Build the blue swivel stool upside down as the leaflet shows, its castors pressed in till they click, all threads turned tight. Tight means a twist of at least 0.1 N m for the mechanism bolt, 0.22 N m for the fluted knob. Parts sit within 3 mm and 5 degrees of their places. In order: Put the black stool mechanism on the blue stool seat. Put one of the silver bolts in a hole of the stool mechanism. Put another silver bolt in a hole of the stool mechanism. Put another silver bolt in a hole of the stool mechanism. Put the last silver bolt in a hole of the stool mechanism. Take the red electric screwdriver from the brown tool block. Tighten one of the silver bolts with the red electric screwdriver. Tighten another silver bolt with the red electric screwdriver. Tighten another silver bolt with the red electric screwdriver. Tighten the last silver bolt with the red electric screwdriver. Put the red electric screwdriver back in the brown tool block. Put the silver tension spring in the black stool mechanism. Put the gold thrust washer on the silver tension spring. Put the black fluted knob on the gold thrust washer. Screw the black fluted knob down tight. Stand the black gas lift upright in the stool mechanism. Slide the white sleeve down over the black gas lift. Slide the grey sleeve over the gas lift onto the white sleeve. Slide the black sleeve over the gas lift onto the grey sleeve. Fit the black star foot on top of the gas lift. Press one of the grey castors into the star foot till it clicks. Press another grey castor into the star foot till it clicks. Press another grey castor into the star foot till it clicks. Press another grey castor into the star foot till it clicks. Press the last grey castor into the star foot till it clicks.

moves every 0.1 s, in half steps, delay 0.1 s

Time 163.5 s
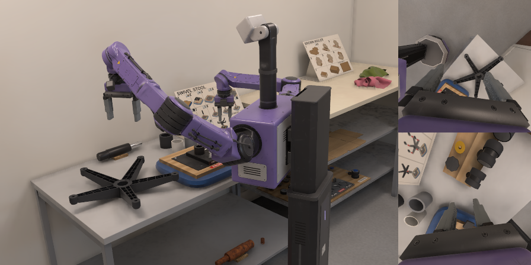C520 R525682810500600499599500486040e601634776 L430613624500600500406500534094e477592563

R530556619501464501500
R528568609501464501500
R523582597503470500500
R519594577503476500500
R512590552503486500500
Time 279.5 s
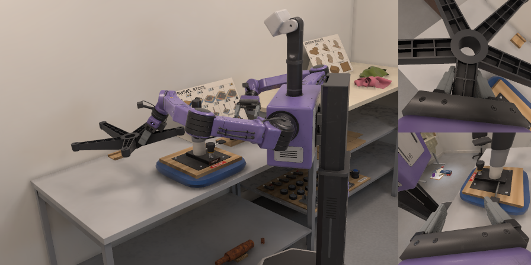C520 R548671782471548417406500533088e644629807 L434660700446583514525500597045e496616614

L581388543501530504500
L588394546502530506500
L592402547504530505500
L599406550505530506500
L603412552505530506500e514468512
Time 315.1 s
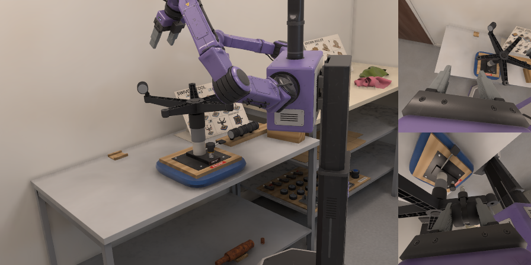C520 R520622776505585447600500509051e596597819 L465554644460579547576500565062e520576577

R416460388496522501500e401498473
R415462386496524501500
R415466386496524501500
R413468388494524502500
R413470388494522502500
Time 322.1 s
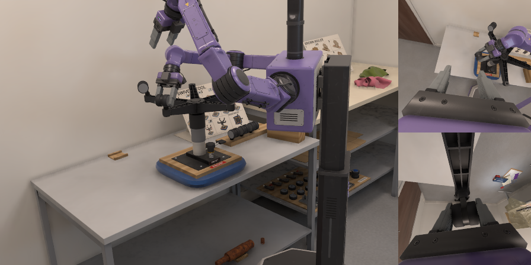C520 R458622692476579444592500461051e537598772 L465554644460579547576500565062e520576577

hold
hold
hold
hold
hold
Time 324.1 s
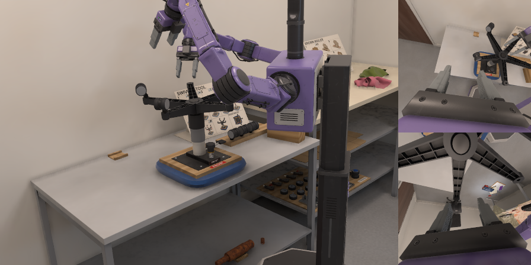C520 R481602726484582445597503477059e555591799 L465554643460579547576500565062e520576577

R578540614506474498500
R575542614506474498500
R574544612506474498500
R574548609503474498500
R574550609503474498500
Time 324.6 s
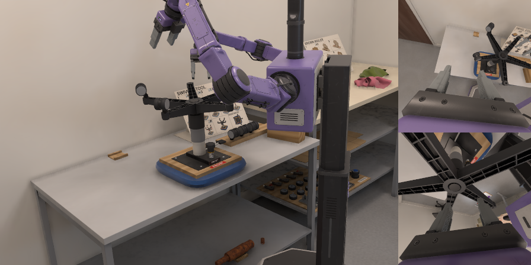C520 R498611753496584446600503496059e572594811 L465554644460579547576500565062e520576577

R574554609503476498500
R573556611503476498500
R572558609503474498500e573518519
R573560608503474498500
R572562606503474498500
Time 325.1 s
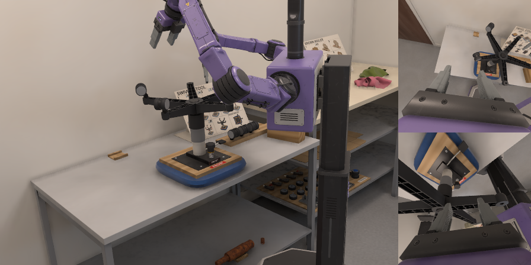C520 R514622776506585447599502514059e590596818 L466554644460579547576500565062e520576577

R571566605502474499500
R571568605500474497500
R569570603500474497500
R568572601500476497500
R567574600500476497500
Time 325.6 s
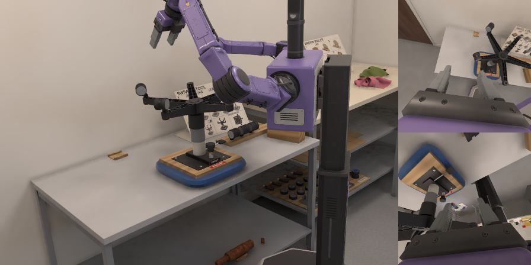C520 R528636798516585450595501532059e602598819 L465554644460579547576500565062e520576577

R566578598500476497500
R565580597500474497500
R563584595500474497500
R562586594498476497500
R560590590498476497500
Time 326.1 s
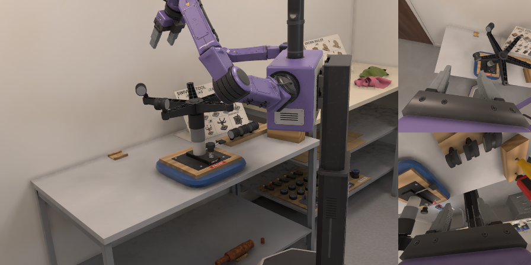C520 R542653818526584453587500549059e607600819 L465554644460579547576500565062e520576577

R559592586498476497500
R555598581499478498500
R552602576499482498500e476528498
R545608569500486500500
R538610559500488500500
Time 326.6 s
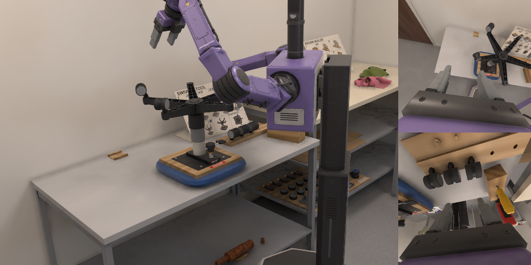C520 R554673836535582455579500562059e604603819 L465554643460579547576500565062e520576577

R529598544
R516578528
R508548514
hold
hold
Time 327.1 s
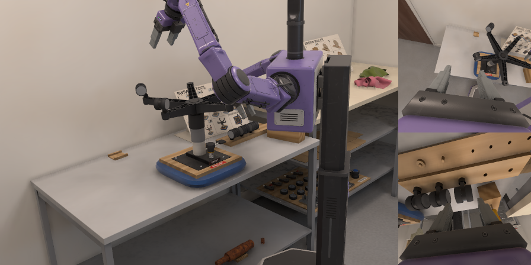C520 R559690843537582456576500565059e597610818 L465554644460579547576500565062e520576577

hold
R499500498
hold
hold
R500500500
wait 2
R499506498
R499514498499500498500
R501526494
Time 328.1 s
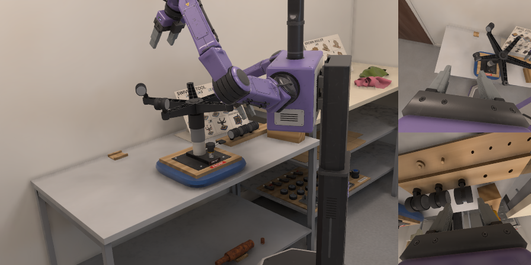C520 R559691844537582457576500565059e597610818 L465554644460579547576500565062e520576577

R507538489
R513552485
R518562481
R518562481
R515554483
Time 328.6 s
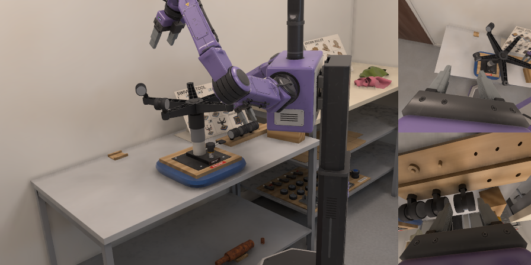C520 R560700841537582456576500565059e596614818 L465554644460579547576500565062e520576577

R509534488
R504518495
hold
hold
hold
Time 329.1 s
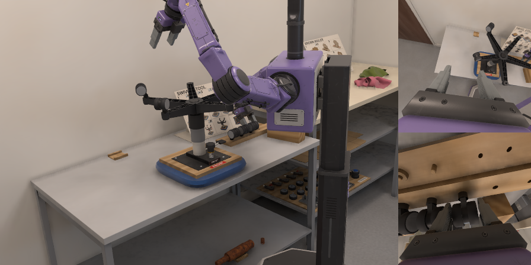C520 R562707839537582456576500565059e595617817 L465554644460579547576500565062e520576577

R502500499500500500460
R502500499500500500460
R502500499500500500460
R500500500500500500490
R500500500500500500490
R500500500500500500490
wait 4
R502480499
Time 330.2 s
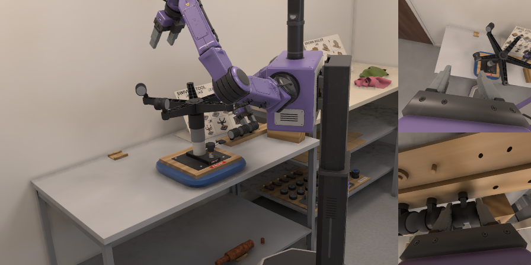C520 R562707839537582456576500565051e595617817 L465554644460579547576500565062e520576577

R502456499
R502426506500502500500
R498404514501504502500
R490384523503510500500
R479374529503516500500
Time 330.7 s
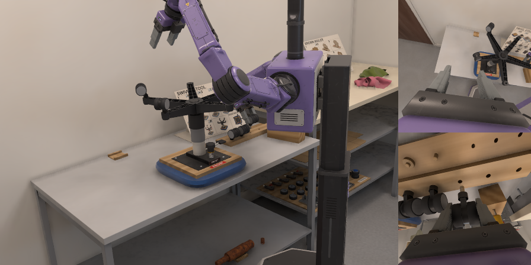C520 R562697840536582456577500564051e600611818 L465554644460579547576500565062e520576577

R466372524503526500500
R455372517503532500500
R442374504504534502500
R434376496504536502500
R425382482503536500500e486478501
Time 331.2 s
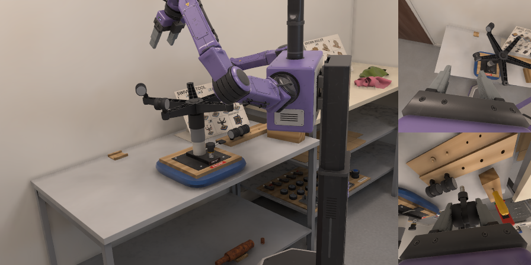C520 R554668844526584453588499547051e604603819 L465554644460579547576500565062e520576577

R419388474503536500500e480480500
R413394463502536499500e476484498
R410398456500536500500
R408406447498536501500
R406410444498536501500
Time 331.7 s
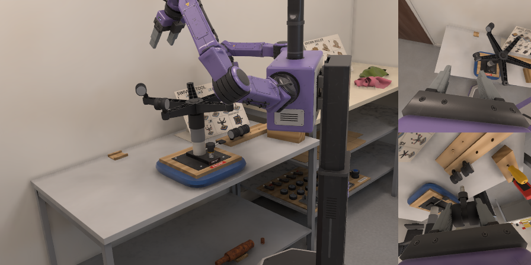C520 R536644838513585449598498522051e600599819 L465554644460579547576500565062e520576577

R404414438498536501500
R401418435497536500500
R402424429497536500500
R401430427496536501500
R400434423496536501500
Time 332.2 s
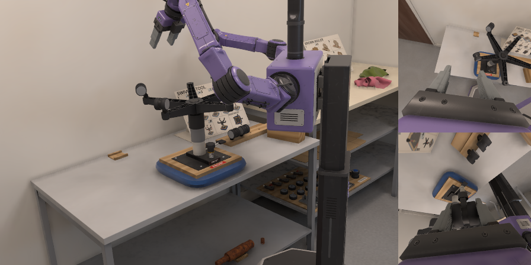C520 R515627824499585447600498496051e592596818 L465554644460579547576500565062e520576577

R398438420493536501500
R398444417493536501500
R398450414493534501500
R400458413493528501500
R403468413493522501500
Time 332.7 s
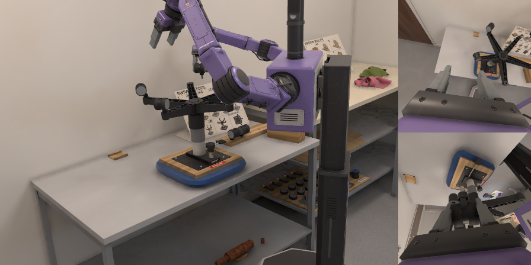C520 R494615807485582445596497471051e580595815 L465554644460579547576500565062e520576577

R419486428496514501500
R440502445498508501500e457514477
R467508470
hold
hold
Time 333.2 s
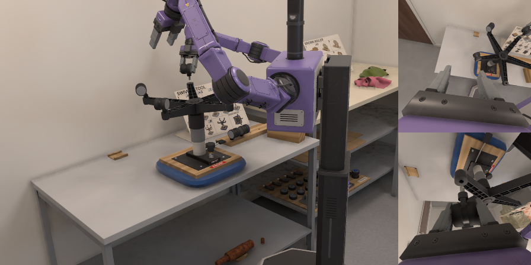C520 R480613794481581445593497463051e569596810 L465554643460579547576500565062e520577577

R501500502
hold
hold
hold
R500500500
hold
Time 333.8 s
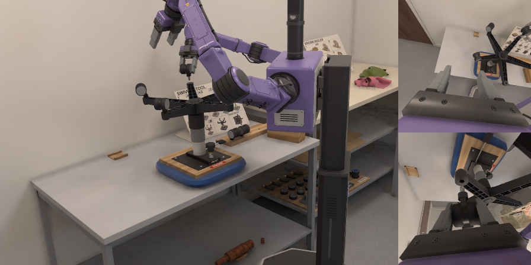C520 R480613794481581445593497463051e568596809 L465554644460579547576500565062e520577577

hold
R503502500
R503504500501500502500
R504508502
R503512500
R503518500
R502520499
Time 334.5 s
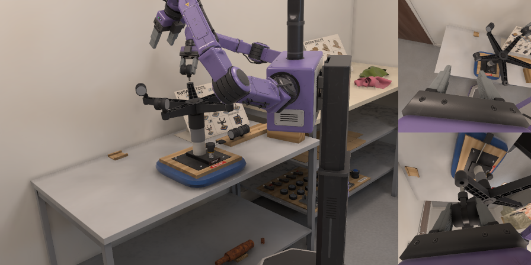C520 R480614794480581445593498463051e569597810 L465554644460579547576500565062e520577577

R502520499
R500518500
R501518502
R501516502
R503512500
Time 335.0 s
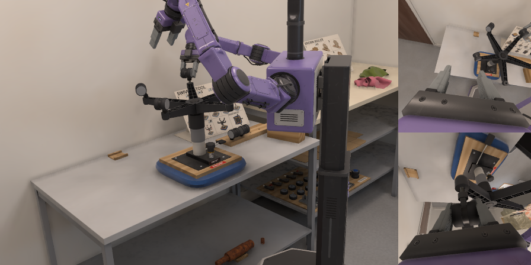C520 R480618794480581445593498463051e570599811 L465554644460579547576500565062e520577577

hold
hold
R500500500
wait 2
R504504505497500502500
R506510508495500504500
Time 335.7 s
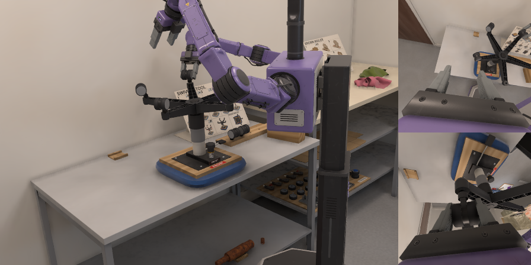C520 R481620794480581445593498463051e571600811 L465554644460579547576500565062e520577577

R510516513492502503500
R511518514492500503500
R511520517492500503500
R509520515492500503500
R506520511492500503500
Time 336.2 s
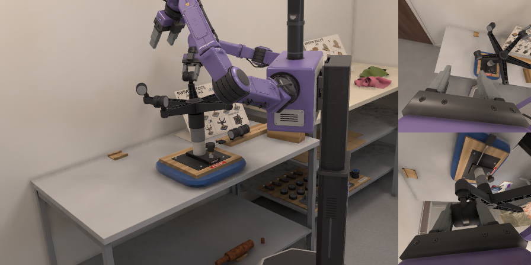C520 R482623797478578442593498463051e574602812 L465554644460579547576500565062e520577577

R505520506
R501516502
R499514498
hold
R498514497500500500500
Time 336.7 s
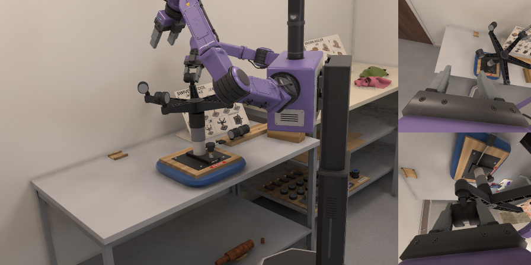C520 R483625798477576439593498463051e575604813 L466554643460578547576500565062e520577577

hold
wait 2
R498518497
R498524497497500500500
R498530497
R498536497496500498500
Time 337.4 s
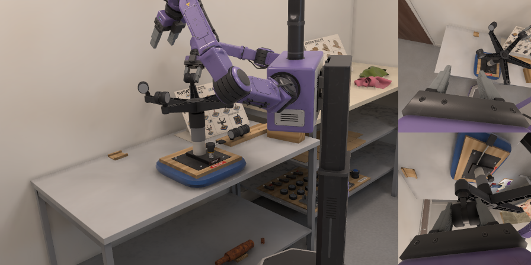C520 R484625799476575439593499462051e576604813 L466554643460578547576500565062e520577577

hold
R494532495
R494520495503500498500
R495506494506500498500
R495494486509500498500
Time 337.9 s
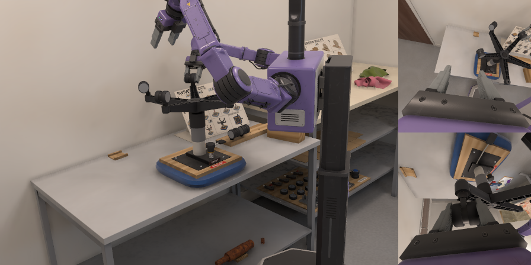C520 R484626799475574437593499462051e576605813 L466554643460578547576500565062e520577577

R495484481514500499500
R498478478514500499500
R500476480511498501500
R500482487507498502500
R501488494
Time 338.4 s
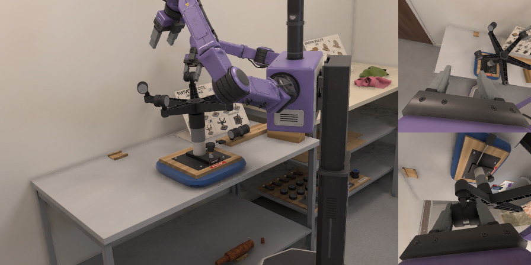C520 R483623796476578442592500462051e576603813 L465554643460579547576500565062e520577577

R500494500501500502500
hold
hold
hold
R501502502
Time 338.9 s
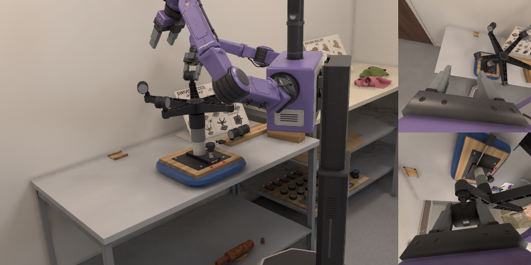C520 R483621795477579443593501463051e576602813 L465554644460579547576500565062e520577577

R501508502498500501512
hold
hold
R500502500
hold
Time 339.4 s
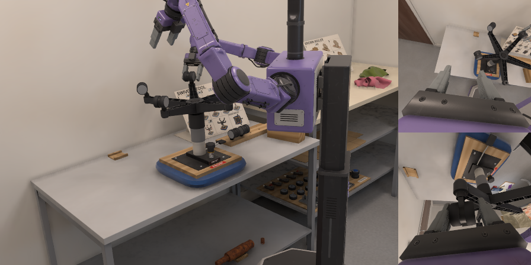C520 R484622795476579443593501463063e576603813 L465554644460579547576500565062e520577577

hold
hold
R500480500
R500454500
R500422500
R503406500
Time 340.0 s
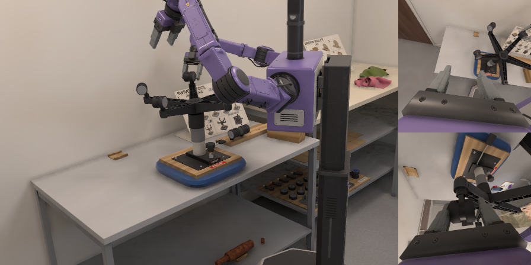C520 R483620795476579443593501463063e576601813 L465554644460579547576500565062e520577577

R515410506503498500500
R531432517503494500500
R557476534504488499500
R578522548506480501496
R590560557507470499500
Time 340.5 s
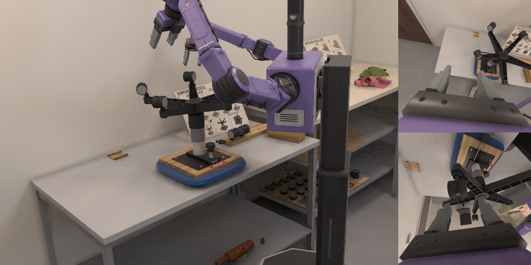C520 R488604797478580444594502465063e576593813 L465554643460579547576500565062e520577577

R595584558509462498500
R591596556509458498500
R589602553509456498500
R584604549509456498500
R582608548508454497500
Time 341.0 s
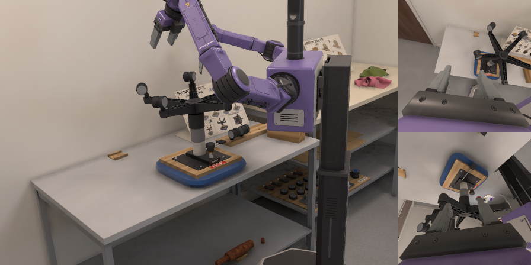C520 R507620810492583445599503490059e589597818 L465554644460579547576500565062e520577577

R579610547506454498500
R579612547503454498500
R575612545503456498500
R573614545500456497500
R570616542500456497500e507526499
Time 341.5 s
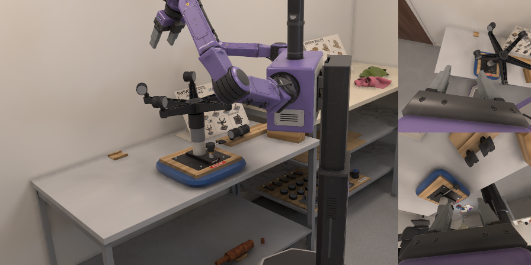C520 R524644820511585448597502524059e596600819 L465554644460579547576500565062e520577577

R567618541500456497500e500532500
R563622539498456497500e493530498
R559622538498456497500e485530497
R553624532496462495500
R544622527498468497500
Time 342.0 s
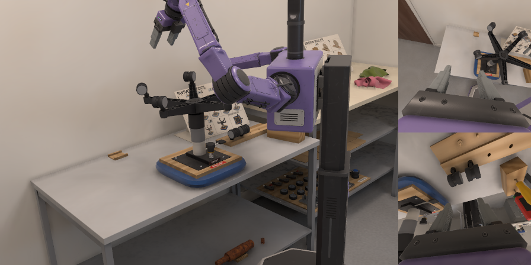C520 R537667828527584453586500551059e596606819 L466554644460579547576500565062e520577577

R532606518498480497500
R519582511
R509550505500496500500
hold
hold
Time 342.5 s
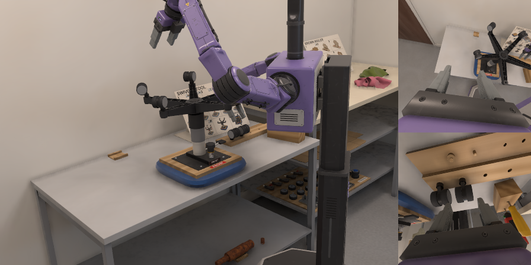C520 R544690832538582457576500565059e591613817 L465554644460579547576500565062e520577577

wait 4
R500500500
hold
hold
R504518495
R509536488
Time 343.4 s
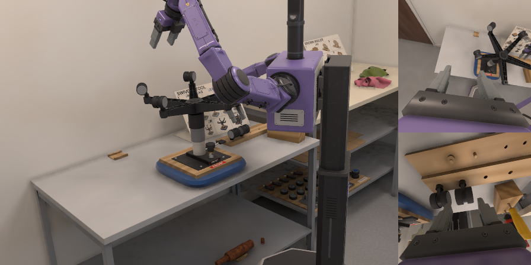C520 R544691832537582457575500566059e591613817 L465554644460579547576500565062e520577577

R517558482
R518568478500502500500
R518568478
R515558481
R510538487
